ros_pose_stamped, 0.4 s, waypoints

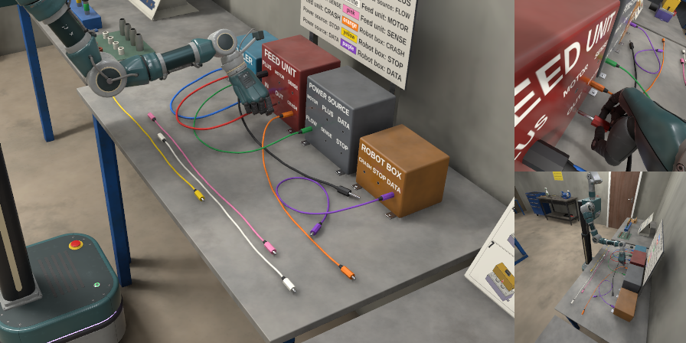R 614 -316 37, 31 13 -94, 7 -99 -11, 4, tips 16 34 106, 19 60 108, 7 45 63, -10 43 56, -22 42 51. Base. Camera -222 -1772 989, 40 72 -57, 87 -49 0
pose: {position: {x: 0.6143, y: -0.3164, z: 0.0368}, orientation: {x: -0.985, y: -0.026, z: -0.158, w: 0.061}}
gripper: {position: 0.0036}
thumb: {thumb_x: 0.0165, thumb_y: 0.0338, thumb_z: 0.1057}
index: {index_x: 0.0186, index_y: 0.0595, index_z: 0.1084}
middle: {middle_x: 0.0065, middle_y: 0.0453, middle_z: 0.0629}
ring: {ring_x: -0.0099, ring_y: 0.0431, ring_z: 0.0557}
little: {little_x: -0.0218, little_y: 0.0417, little_z: 0.0511}
base: {forward: 0.0000, left: 0.0000, turn_left: 0.000}

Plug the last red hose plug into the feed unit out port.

pose: {position: {x: 0.6309, y: -0.3158, z: 0.0375}, orientation: {x: -0.985, y: -0.026, z: -0.158, w: 0.061}}
gripper: {position: 0.0000}
thumb: {thumb_x: 0.0212, thumb_y: 0.0568, thumb_z: 0.0914}
index: {index_x: 0.0235, index_y: 0.0346, index_z: 0.0903}
middle: {middle_x: 0.0066, middle_y: 0.0453, middle_z: 0.0629}
ring: {ring_x: -0.0099, ring_y: 0.0432, ring_z: 0.0553}
little: {little_x: -0.0215, little_y: 0.0417, little_z: 0.0513}
base: {forward: 0.0001, left: 0.0000, turn_left: 0.000}
